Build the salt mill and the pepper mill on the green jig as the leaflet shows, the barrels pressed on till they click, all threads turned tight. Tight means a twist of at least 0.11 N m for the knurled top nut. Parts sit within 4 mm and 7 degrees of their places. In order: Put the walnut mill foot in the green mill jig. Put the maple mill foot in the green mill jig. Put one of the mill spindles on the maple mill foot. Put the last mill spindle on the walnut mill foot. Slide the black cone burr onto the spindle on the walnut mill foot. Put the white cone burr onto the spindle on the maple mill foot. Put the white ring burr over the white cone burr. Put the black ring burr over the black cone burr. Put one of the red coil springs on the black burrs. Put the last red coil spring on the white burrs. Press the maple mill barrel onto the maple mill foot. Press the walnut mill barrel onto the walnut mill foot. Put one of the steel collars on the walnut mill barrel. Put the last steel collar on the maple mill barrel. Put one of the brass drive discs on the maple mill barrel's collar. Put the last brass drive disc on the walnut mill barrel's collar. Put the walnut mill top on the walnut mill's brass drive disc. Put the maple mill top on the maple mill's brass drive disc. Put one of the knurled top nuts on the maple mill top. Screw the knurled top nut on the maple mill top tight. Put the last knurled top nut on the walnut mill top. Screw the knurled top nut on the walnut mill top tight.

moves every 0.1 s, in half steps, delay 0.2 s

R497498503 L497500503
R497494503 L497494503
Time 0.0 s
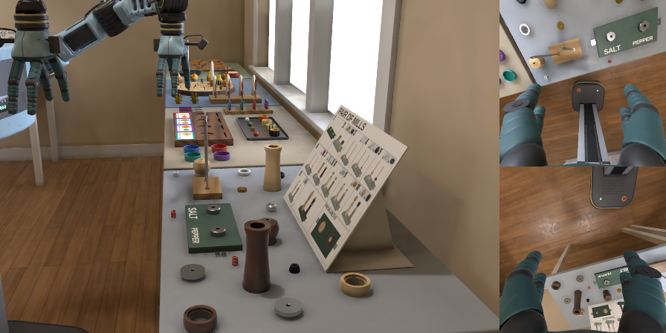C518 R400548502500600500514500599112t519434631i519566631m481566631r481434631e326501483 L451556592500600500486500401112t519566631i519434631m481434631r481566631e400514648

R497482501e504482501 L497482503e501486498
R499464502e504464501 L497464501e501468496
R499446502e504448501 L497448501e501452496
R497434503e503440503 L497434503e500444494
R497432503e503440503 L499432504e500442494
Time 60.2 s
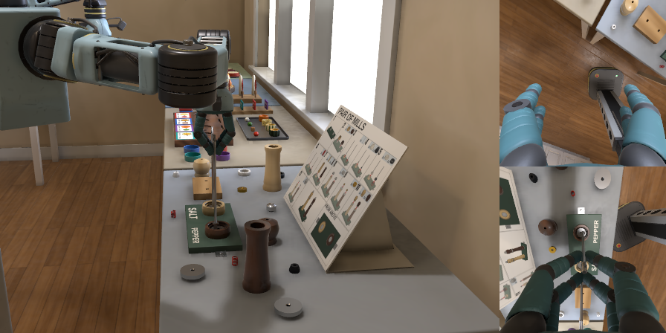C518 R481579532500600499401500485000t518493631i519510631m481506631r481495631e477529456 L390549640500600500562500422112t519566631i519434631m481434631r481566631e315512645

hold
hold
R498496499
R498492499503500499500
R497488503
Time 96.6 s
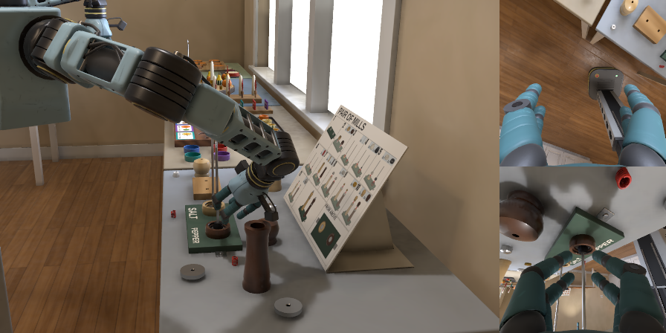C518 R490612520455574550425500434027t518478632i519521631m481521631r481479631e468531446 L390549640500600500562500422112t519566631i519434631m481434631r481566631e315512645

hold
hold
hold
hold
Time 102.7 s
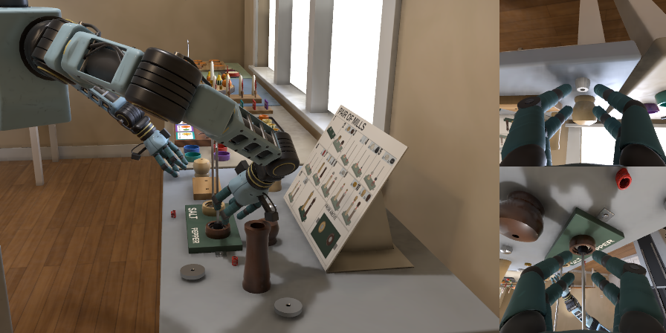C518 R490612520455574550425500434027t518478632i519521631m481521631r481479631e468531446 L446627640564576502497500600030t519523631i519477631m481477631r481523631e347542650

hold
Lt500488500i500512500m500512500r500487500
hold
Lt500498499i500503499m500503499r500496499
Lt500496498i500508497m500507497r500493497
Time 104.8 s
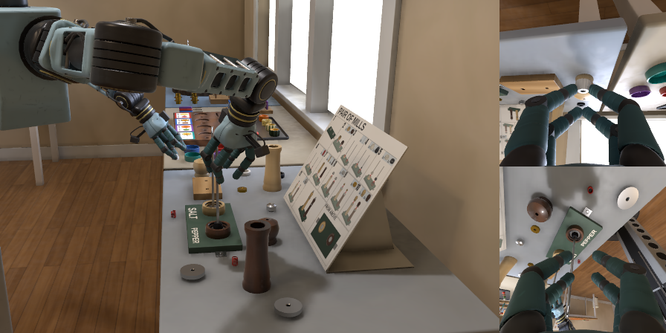C518 R487584512474592530425501434026t518478632i519521631m481521631r481479631e457520435 L446612641564577502496500600013t519515631i519486631m481493628r481507628e344534652

R484374478467500474500
R486382478471500475500
R489402482475500481500
R492430487481498487500
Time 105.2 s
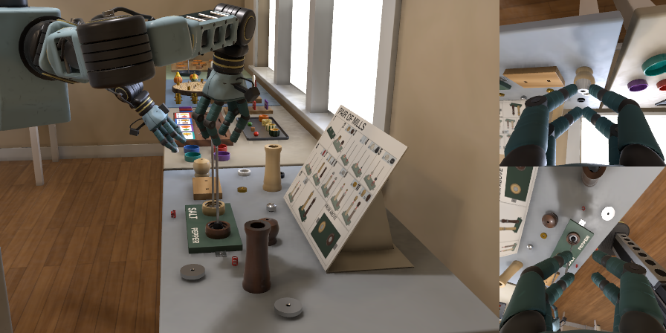C518 R486563508490599513425501434026t518478632i519521631m481521631r481479631e455518434 L446608641564577502496500600013t519515631i519486631m481493628r481507628e343532652

R494458492488498492500
R495478496
hold
R496496499
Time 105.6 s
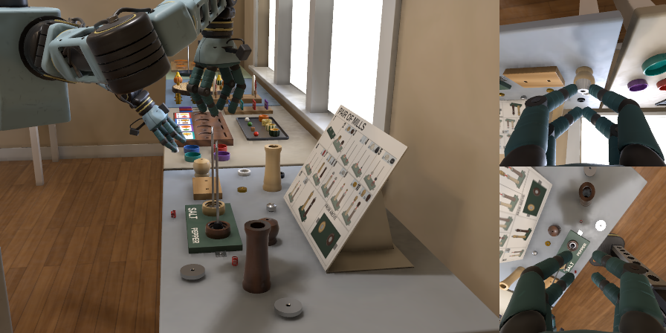C518 R485550505500600501425500434026t518478632i519521631m481521631r481479631e459519437 L446607641564577502496500600013t519515631i519486631m481493628r481507628e343532652

hold
hold
B500500497
B502501489
B504503478
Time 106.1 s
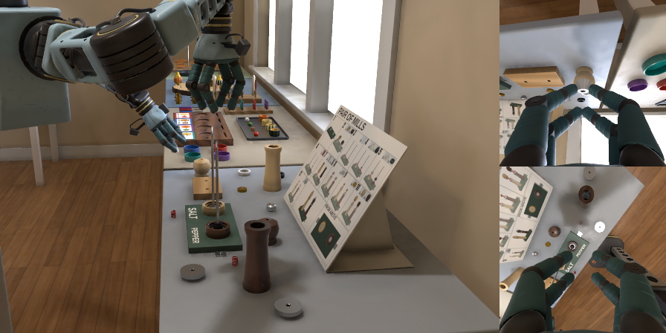C518 R485549505500600500425500433026t518478632i519521631m481521631r481479631e459519437 L446607641564577502496500600013t519515631i519486631m481493628r481507628e342532652

B506505467
L500500500 B507506456
B508507447
B510508439
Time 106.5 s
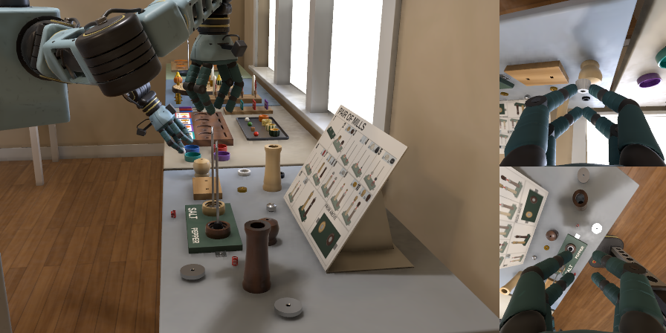C518 R484549500500600500421500438026t518478632i519521631m481521631r481479631e454519434 L453607637564577498503500600013t519515631i519486631m481493628r481507628e351532655

B512509432
B512509427
B512509424
B513510423
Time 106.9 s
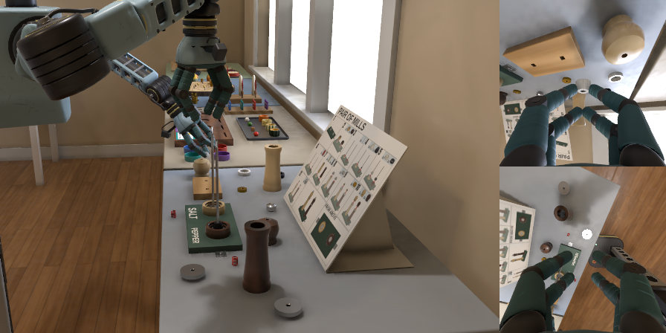C518 R478549484500600500412500453026t518478632i519521631m481521631r481479631e437519425 L473607625563577487521500598013t519515631i519486631m481493628r481507628e376532661

B513510423
B513509426
B512509430
B511508435
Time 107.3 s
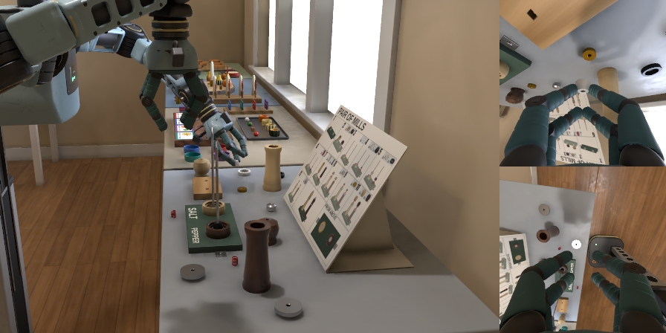C518 R467549466500600500403500475026t518478632i519521631m481521631r481479631e413519418 L495607604558577472543500590013t519515631i519486631m481493628r481507628e409532662

B509507442
B508506452
B506505462
B504504472
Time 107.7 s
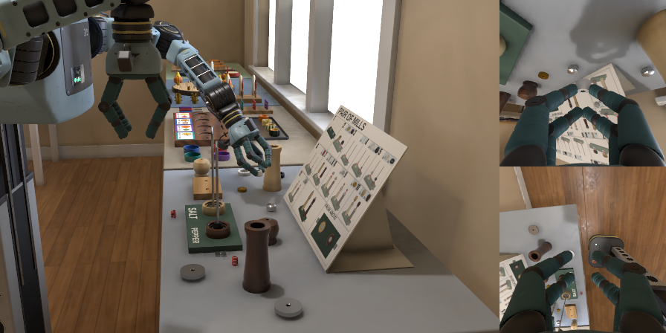C518 R455549453500600500400500495026t518478632i519521631m481521631r481479631e392519416 L510608583551577461560500580013t519515631i519486631m481493628r481507628e437532657

B502502483
hold
hold
hold
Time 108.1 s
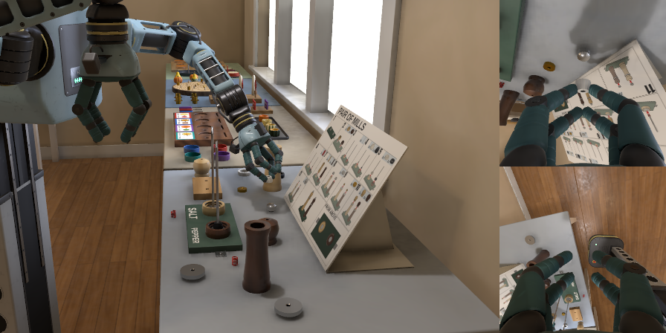C518 R448549448500600500400500504026t518478632i519521631m481521631r481479631e383519417 L515608572547577457567500574013t519515631i519486631m481493628r481507628e449532652

hold
L496492501500504500500
L490480499500510500500
L477456494500522500500
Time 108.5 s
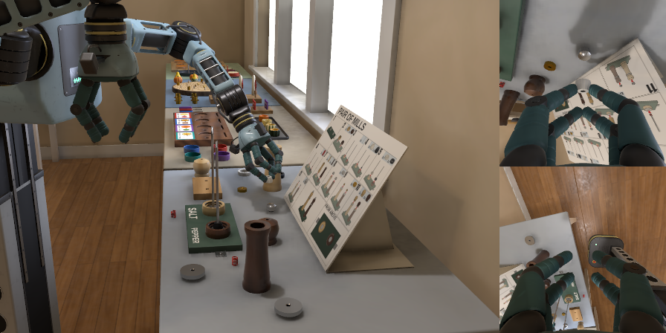C518 R448549448500600500400500504026t518478632i519521631m481521631r481479631e383519417 L515607572548577457567500574013t519515631i519486631m481493628r481507628e449532652

L466432488500532500500
L453412484500544500500
L446400479500552500500
L436394476498556499500
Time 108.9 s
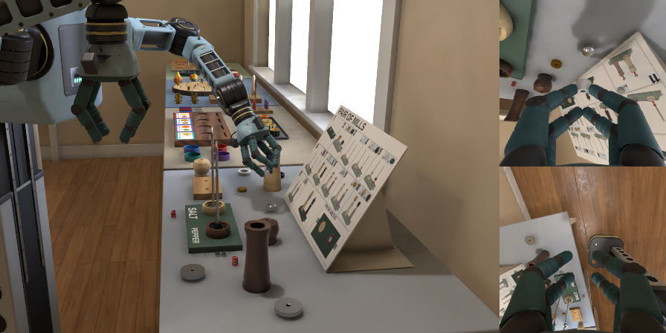C518 R449549448500600500400500504026t518478632i519521631m481521631r481479631e383519417 L512602571543577453574500567013t519515631i519486631m481493628r481507628e448528654

L429396473498558499500
L421400471498560499500
L416404467497562501500e487476508
L412406466499562502500
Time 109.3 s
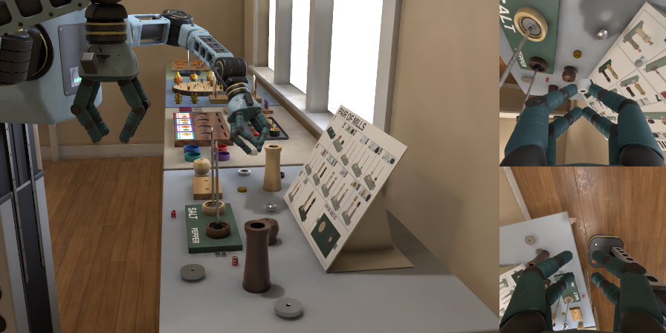C518 R448549448500600500400500504026t518478632i519521631m481521631r481479631e383519417 L503586568528577443590499544013t519515631i519486631m481493628r481507628e443522658

L412410466499560502500
L416420467499556502500
L423436471499550502500
L442464478497538501500
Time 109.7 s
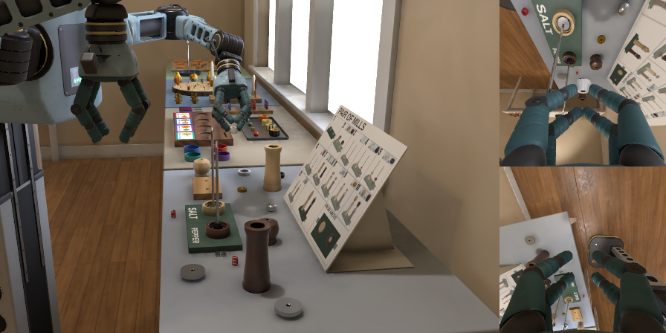C518 R448549448500600500400500504026t518478632i519521631m481521631r481479631e383519417 L489571562508577437599499512013t519515631i519486631m481493628r481507628e441519659

L460490486498526499500
L479506493
L490512499500508500500
hold
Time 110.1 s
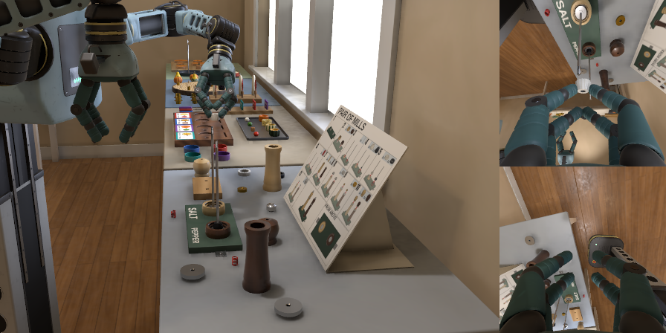C518 R448549448500600500400500504026t518478632i519521631m481521631r481479631e383519417 L479563558493577436599500489013t519515631i519486631m481493628r481507628e442517658

hold
hold
hold
L497500501t500493498i500511496m500503499r500497499
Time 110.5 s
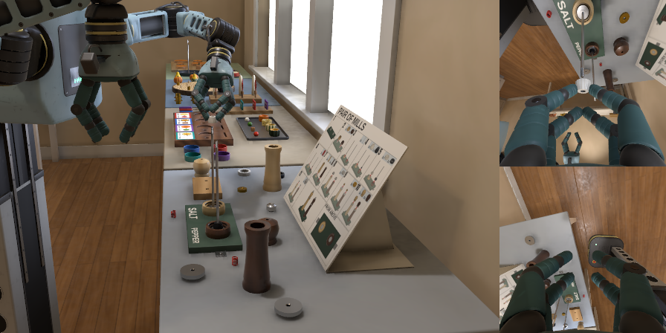C518 R448549448500600500400500504026t518478632i519521631m481521631r481479631e383519417 L478565558491577436599500486013t519515631i519486631m481493628r481507628e443518658

L497504501t500491497i500513494m500506497r500494497
L496508501i500514494
L496510501t500490497i500515494m500507497r500493497
L496510501
L497508501
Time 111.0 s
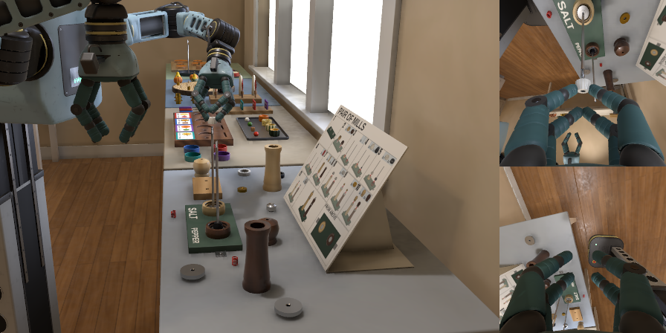C518 R448549448500600500400500504026t518478632i519521631m481521631r481479631e383519417 L478566558491577436599500486012t519514631i519486630m481493628r481506628e443518658

L497506501
L497506501
L497506501
L497508501
